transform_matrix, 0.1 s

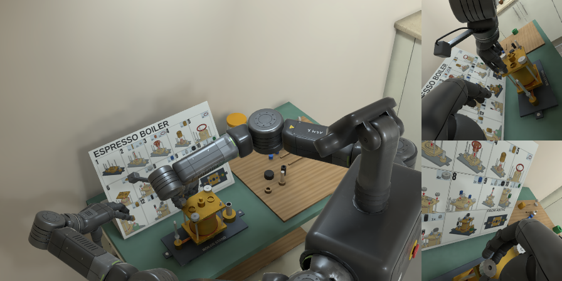R 543 -26 157, 1 -3 -100, 30 -95 4, 21, tips 13 29 124, 24 65 126, 6 65 126, -10 43 56, -22 41 51. L 597 196 208, -4 -28 -96, 10 95 -28, 96, tips 15 12 123, 21 -106 124, 4 -106 125, -13 -107 122, -28 -104 102. Base. Camera -147 727 1281, 45 -60 -66, -83 -56 -6
right matrix: 0.955 0.295 0.013 0.543 0.295 -0.955 -0.033 -0.026 0.002 0.035 -0.999 0.157; gripper: 0.021; thumb: 0.013 0.029 0.124; index: 0.024 0.065 0.126; middle: 0.006 0.065 0.126; ring: -0.010 0.043 0.056; little: -0.022 0.041 0.051
left matrix: -0.995 0.097 -0.038 0.597 0.103 0.954 -0.281 0.196 0.009 -0.284 -0.959 0.208; gripper: 0.096; thumb: 0.015 0.012 0.123; index: 0.021 -0.106 0.124; middle: 0.004 -0.106 0.125; ring: -0.013 -0.107 0.122; little: -0.028 -0.104 0.102
base: 0.000 0.000 0.000

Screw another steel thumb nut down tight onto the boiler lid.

right matrix: 0.699 0.715 0.026 0.541 0.715 -0.698 -0.024 -0.027 0.001 0.035 -0.999 0.157; gripper: 0.028; thumb: 0.013 0.025 0.124; index: 0.024 0.068 0.126; middle: 0.006 0.068 0.125; little: -0.021 0.041 0.052
left matrix: -0.995 0.097 -0.037 0.597 0.104 0.954 -0.281 0.195 0.008 -0.283 -0.959 0.208
